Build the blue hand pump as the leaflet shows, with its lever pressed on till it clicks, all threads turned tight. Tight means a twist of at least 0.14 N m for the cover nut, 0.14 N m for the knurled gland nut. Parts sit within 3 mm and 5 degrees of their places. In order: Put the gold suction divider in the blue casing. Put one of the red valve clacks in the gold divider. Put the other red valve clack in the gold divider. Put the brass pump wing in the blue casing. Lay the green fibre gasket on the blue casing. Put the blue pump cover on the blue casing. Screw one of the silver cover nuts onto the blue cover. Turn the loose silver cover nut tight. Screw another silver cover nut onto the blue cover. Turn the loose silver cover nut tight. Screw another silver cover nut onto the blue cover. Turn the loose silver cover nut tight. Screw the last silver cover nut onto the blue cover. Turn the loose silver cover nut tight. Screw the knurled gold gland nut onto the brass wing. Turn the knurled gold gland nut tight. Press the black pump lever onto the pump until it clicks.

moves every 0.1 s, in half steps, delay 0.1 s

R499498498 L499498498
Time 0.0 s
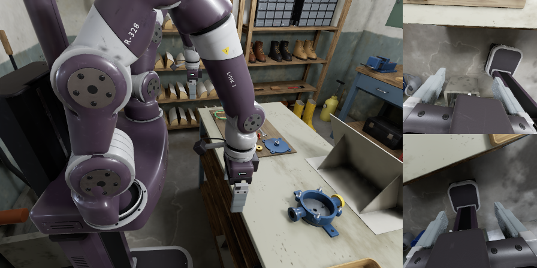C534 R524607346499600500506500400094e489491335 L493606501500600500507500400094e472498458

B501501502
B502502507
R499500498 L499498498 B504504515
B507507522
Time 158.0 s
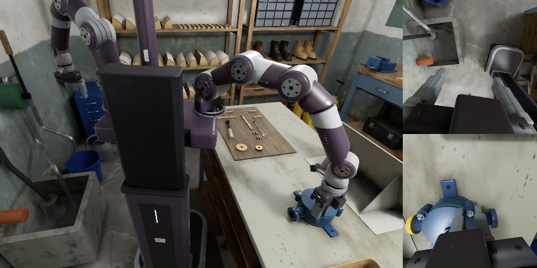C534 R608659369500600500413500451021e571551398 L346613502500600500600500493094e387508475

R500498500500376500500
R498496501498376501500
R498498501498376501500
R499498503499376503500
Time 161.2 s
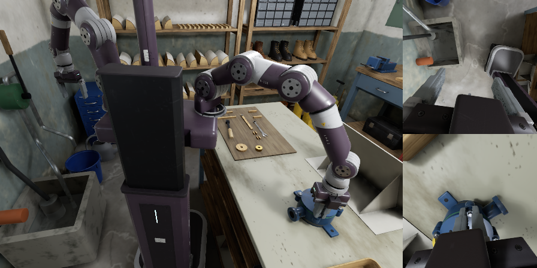C534 R608659368500600500404500529012e571551398 L346613502500600500600500493094e387508475

R500500504499620498500
R500500504499622498500
R500500504501622497500
R499500503501620497500
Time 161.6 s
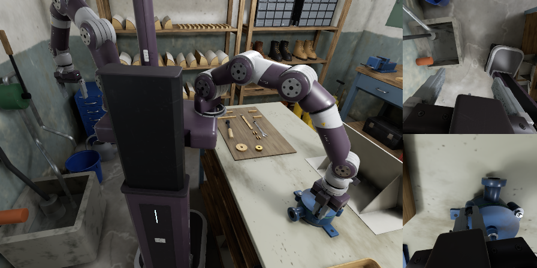C534 R608659369500600500461500592012e571551398 L346613502500600500600500493094e387508475

R499500503501620497500
R499500503500612500500
R499500503500572500500
R499498503500528500500
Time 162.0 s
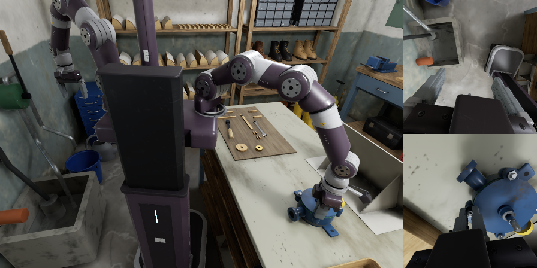C534 R608659369500600500540500592012e571551398 L346613502500600500600500493094e387508475

hold
hold
R499498503500490500510
R499498503500478500509
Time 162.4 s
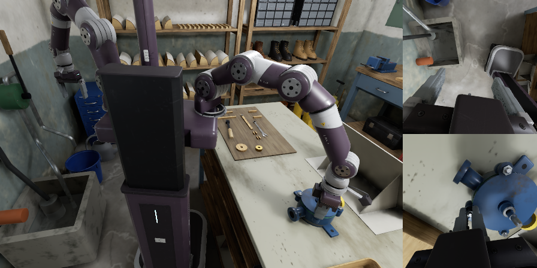C534 R608659369500600500545500590012e571551398 L346613502500600500600500493094e387508475

R501498502500464500500
R501498502500448500500
R501498502500418500500
R498498501500392500500
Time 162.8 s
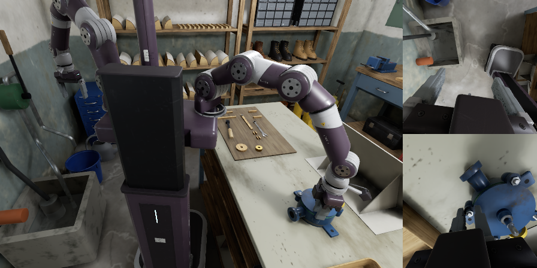C534 R608659369500600500514500599021e571551398 L346613502500600500600500493094e387508475

R498498501500378500500
R498498501500376500500
R501498502498376501500
R501500502498376501500
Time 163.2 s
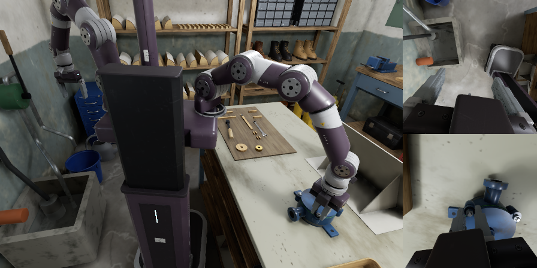C534 R608659369500600500434500575021e571551398 L346613502500600500600500493094e387508475

R499500503499374503500
R498498501501374502500
R498498501501376502500
R498498501500376500500
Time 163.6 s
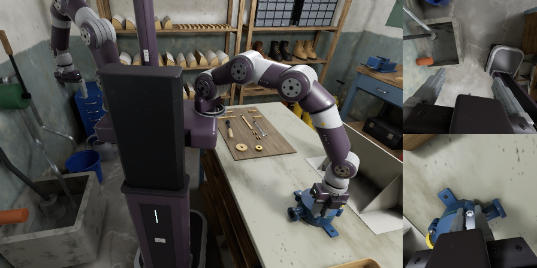C534 R608659369500600500400500494021e571551398 L346613502500600500600500493094e387508475

R499498503500374500500
R501498502498376501500
R501498502498376501500
R499498503498376501500
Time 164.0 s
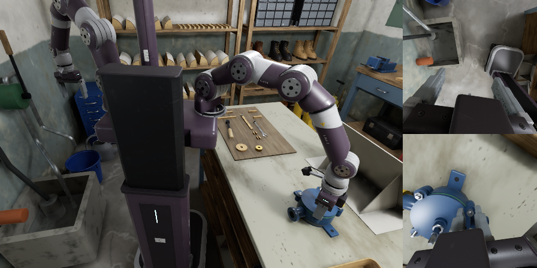C534 R608659369500600500443500418021e571551398 L346613502500600500600500493094e387508475

R498498501499376503500
R498498501499376503500
R500498500501376502500
R501498502500376500500
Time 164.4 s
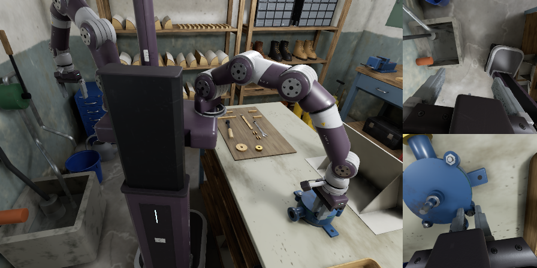C534 R608659369500600500529500404021e571551398 L346613502500600500600500493094e387508475

R499500503500376500500
R499500503498376501500
R498498501498376501500
R498498501500384500500
